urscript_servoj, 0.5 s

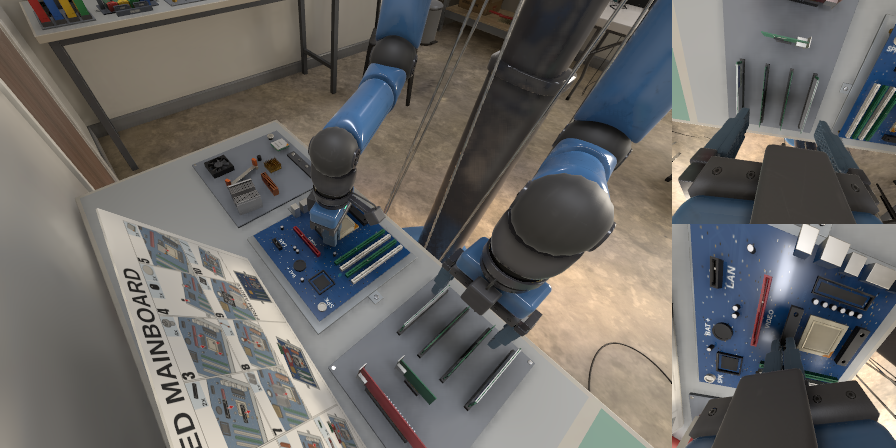R joints -29 8 86 0 -95 91, 438 -19 37, 0 0 -100, -88 -47 0, 8. L joints 8 -3 116 0 -113 -8, 399 262 126, 0 0 -100, 0 -100 0, 94. Torso joints 786. Base. Camera 675 271 556, -40 -47 -78, -78 62 3
servoj([-0.5025, 0.1469, 1.5087, -0.0020, -1.6587, 1.5887]) # right
rq_move(234) # right
servoj([0.1434, -0.0596, 2.0303, -0.0002, -1.9709, -0.1435]) # left
rq_move(0) # left
set_torso([0.786])
set_base([0.000, 0.000, 0.0000])

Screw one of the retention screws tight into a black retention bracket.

servoj([-0.4999, 0.1474, 1.5097, 0.0023, -1.6605, 2.6918]) # right
rq_move(255) # right
set_base([0.000, 0.000, -0.0001])
